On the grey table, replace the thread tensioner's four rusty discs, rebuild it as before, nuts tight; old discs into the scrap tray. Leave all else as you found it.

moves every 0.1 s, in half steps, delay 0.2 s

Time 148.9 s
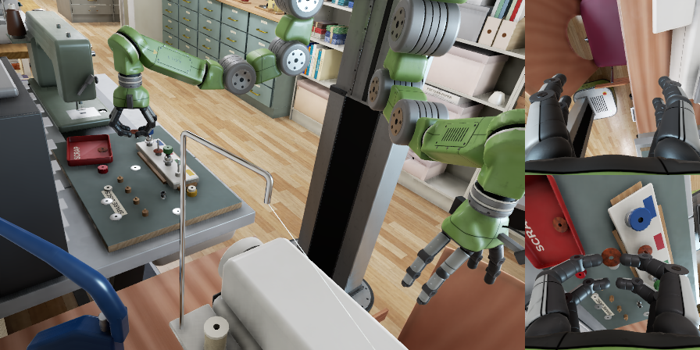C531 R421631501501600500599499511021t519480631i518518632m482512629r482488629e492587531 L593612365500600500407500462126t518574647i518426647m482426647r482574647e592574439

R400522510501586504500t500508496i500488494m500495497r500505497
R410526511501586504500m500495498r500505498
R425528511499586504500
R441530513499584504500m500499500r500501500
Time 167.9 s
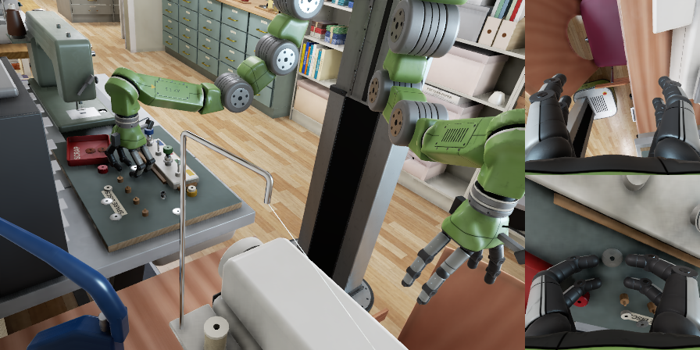C531 R424653487500600500588500452033t518476631i518524630m482523630r482476630e491599525 L593612366500600500407500462126t518574647i518426647m482426647r482574647e592574438

Rt500503500i500495500m500495500r500505500
Rt500497500i500500501m500495500r500505500
Rt500498500i500499500m500499500r500500501
Rt500501498i500496498m500498498r500502498
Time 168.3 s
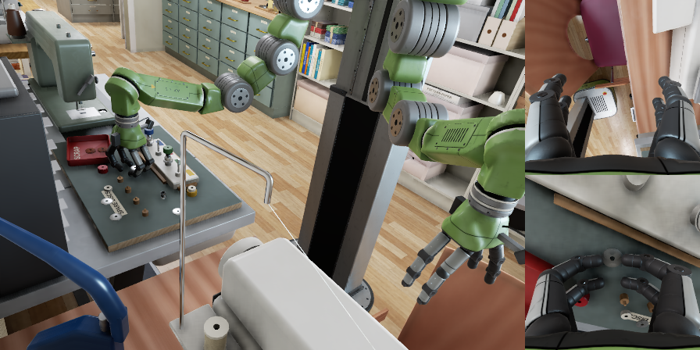C531 R424652487500600500588500452022t518481631i518519630m482519630r482481630e491599525 L593612366500600500407500462126t518574647i518426647m482426647r482574647e592574438

Rt500503498i500495497m500497498r500503498
Rt500504499i500494498m500495498r500505498
Rt500505499i500493498r500505499
Rt500506498i500492497m500496498
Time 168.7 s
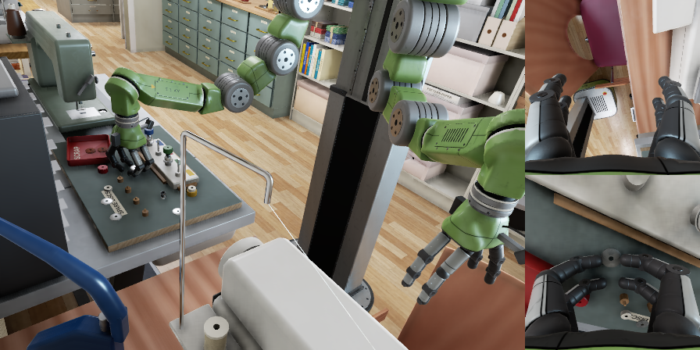C531 R424653487500600500588500452022t518480630i518517630m482515629r482484629e491599525 L593612366500600500407500462126t518574647i518426647m482426647r482574647e592574438

R501496503t500507497i500490496m500496498r500504498
R501494503m500496499r500504499
R501486503t500508496i500488495m500496499r500504498
R502478501500496500500
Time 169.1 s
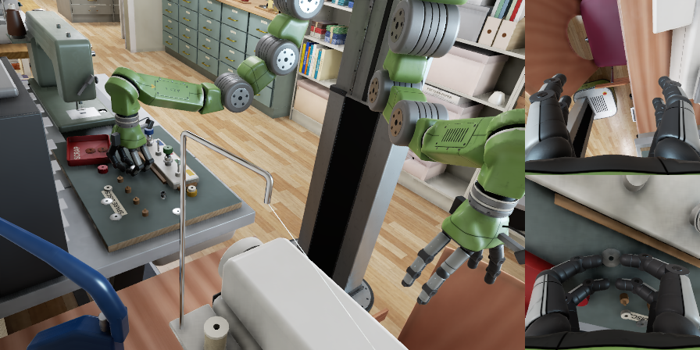C531 R425652487500600500588500452021t518480631i518517631m482510627r482490627e491599525 L593612366500600500407500462126t518574647i518426647m482426647r482574647e592574438

R504464501500486500500
R509446505500472500500
R521430513501450498500t501507497i500490495m500501501r500499501
R534424524501428498500t501506497i500491495m500502501r500498501
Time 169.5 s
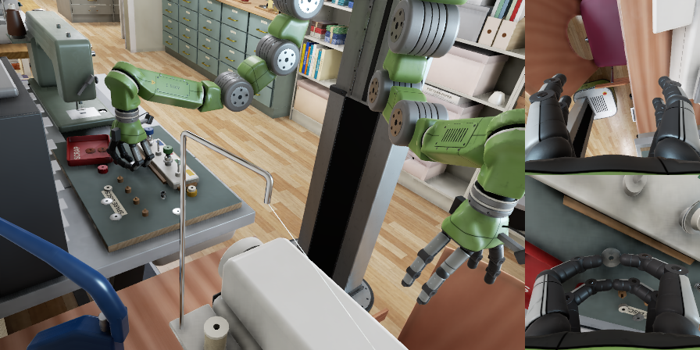C531 R425647487499600500590501456021t518481631i518517631m482507626r482492626e491598525 L593612366500600500407500462126t518574647i518426647m482426647r482574647e592574438

R547436536501420498500t500505497i500492496m500503502r500497502
R556456548501418498500t500504498i500494497m500504502r500496502
R555478549501418498500
R547496544501420498500
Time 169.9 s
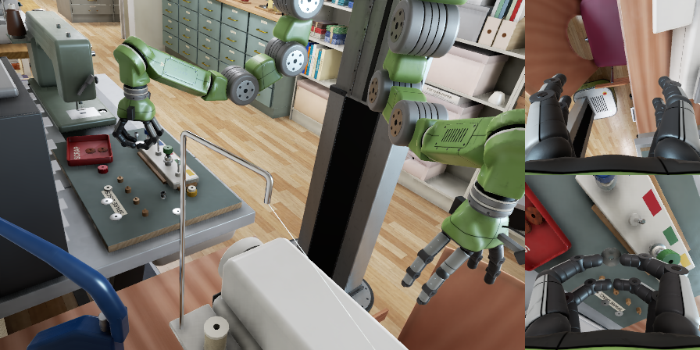C531 R432633492499600500600501502021t519481631i518517631m482509627r482491627e496593528 L593612366500600500407500462126t518574647i518426647m482426647r482574647e592574438

R534506532501440498500i500493497m500500499r500501500
R520508521501464498500t500506497i500491496m500498499r500502499
R509504511500484500500i500490495m500497498r500503498
Rt500507496m500497498r500503498
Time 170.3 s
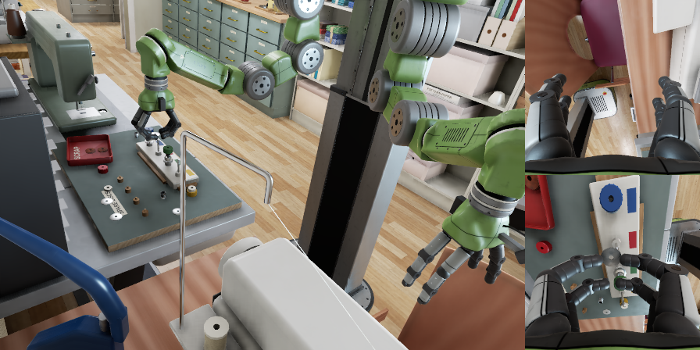C531 R442630501500600500584501555021t519481631i518517631m482511629r482488629e507591535 L593612366500600500407500462126t518574647i518426647m482426647r482574647e592574438

R501500503503500499500m500498499
Rr500501500e504480499
R502500501500500500500e502486501
R502500501t500506497i500491496m500501501r500499501e502494501
